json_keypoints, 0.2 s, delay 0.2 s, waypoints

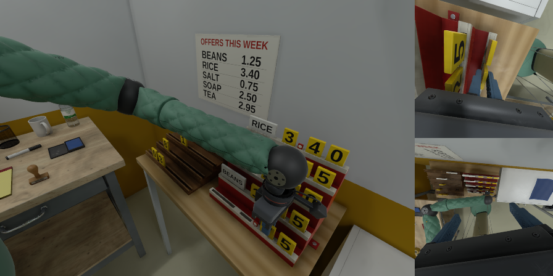R 653 -230 678, 0 0 -100, 0 -100 0, 110. L 525 -235 12, 0 0 -100, -95 30 0, 13. Camera 199 -256 474, 72 45 -53, 51 -86 -3
{"right": {"points": [653.7, -230.3, 798.0, 653.4, -165.3, 678.0, 653.4, -295.3, 678.0]}, "left": {"points": [525.0, -235.0, 132.0, 509.1, -229.7, 12.0, 540.5, -239.7, 11.9]}}

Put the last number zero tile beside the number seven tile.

{"right": {"points": [654.0, -230.5, 797.7, 653.9, -165.6, 677.6, 653.8, -295.6, 677.8]}, "left": {"points": [525.5, -233.2, 164.9, 507.0, -227.4, 44.9, 544.2, -239.0, 44.9]}}
